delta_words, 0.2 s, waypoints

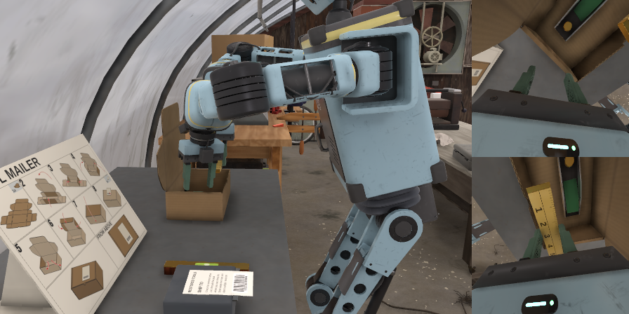R -60 318 1246, 1 100 0, -100 1 7, 33. L -102 329 1047, -11 99 10, 89 5 46, 58. Base. Camera 446, 0 24 97, 100 0 0

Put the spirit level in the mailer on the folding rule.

R left 7 down 4 near 39 tipaway 0 close 33 L right 6 down 9 near 49 tipnear 1 ccw 10 tipright 1 B500500500
